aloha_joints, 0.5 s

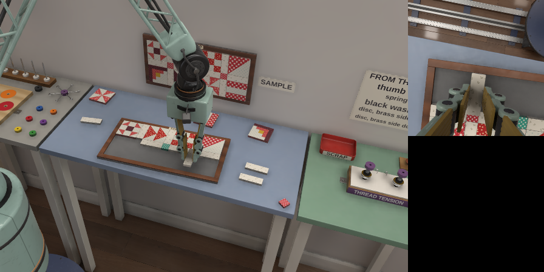R joints 54 29 121 -1 29 123, 398 -515 66, 0 -1 -100, -6 100 -1, 24. Torso joints 56. Base. Camera -482 -810 972, 72 20 -67, 30 -95 3
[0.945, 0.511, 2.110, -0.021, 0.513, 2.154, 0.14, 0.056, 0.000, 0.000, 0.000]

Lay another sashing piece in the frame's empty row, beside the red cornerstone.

[0.946, 0.530, 2.109, -0.010, 0.502, 2.142, 0.11, 0.056, 0.000, 0.000, 0.000]
